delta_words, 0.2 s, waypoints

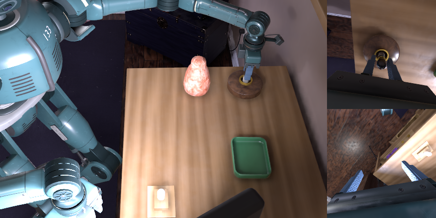R -180 850 384, 0 100 0, 54 0 84, 110. L 291 991 1014, 0 100 1, -7 1 -100, 33. Base. Camera 1823, 0 76 65, 100 0 0

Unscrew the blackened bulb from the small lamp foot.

L right 0 close 19 B500500500
